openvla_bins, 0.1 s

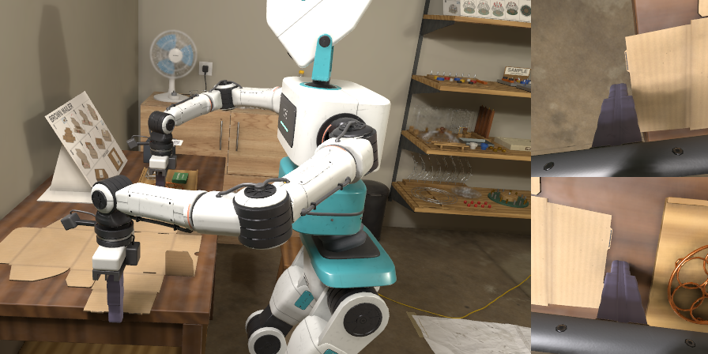R -323 86 1452, -9 94 33, -5 -34 94, 0. L -297 274 939, -9 94 33, -5 -34 94, 0. Base. Camera 604, 9 -94 -33

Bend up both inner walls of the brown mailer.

128 128 126 128 128 128 0 127 127 130 128 128 128 0 128 128 128
